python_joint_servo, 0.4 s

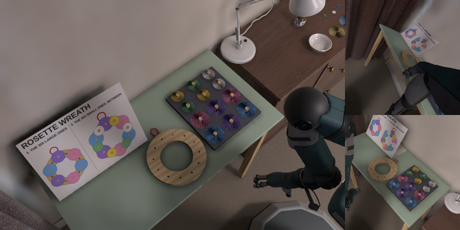R joints -35 69 146 -71 1, 275 171 922, 0 1 -100, 82 57 0, 96, tips 15 -12 123, 21 106 124, 4 106 125. Torso joints 872. Base. Camera 184 671 2132, 40 -28 -87, -59 -81 -1
arm.servo_j([-0.614, 1.199, 2.541, -1.243, 0.012])
arm.gripper.move(0.096)
arm.move_thumb(0.015, -0.012, 0.123)
arm.move_index(0.021, 0.106, 0.124)
arm.move_middle(0.004, 0.106, 0.125)
torso.move(0.872)
base.move(0.000, 0.000, 0.000)

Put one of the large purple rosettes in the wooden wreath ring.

arm.servo_j([-0.622, 1.202, 2.546, -1.255, 0.017])
base.move(0.054, 0.000, 0.000)
